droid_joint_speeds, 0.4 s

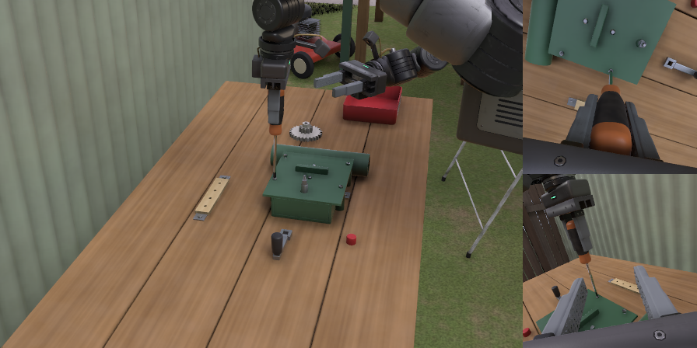R joints 49 55 -91 110 17 15 -125, 499 -125 192, 40 92 0, 92 -40 1, 54. L joints 116 2 -130 100 -49 18 -149, 514 72 200, 3 1 -100, -43 90 0, 29. Torso joints 803. Base. Camera -101 1060 721, 48 -73 -49, -84 -54 -1

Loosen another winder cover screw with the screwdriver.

[0.00, 0.00, 0.00, 0.00, 0.00, 0.00, 0.00, 0.51, -0.16, 0.09, 0.29, -0.08, -0.38, -0.04, 1.92, 1.00, 0.000, 0.000, 0.000, 0.000]
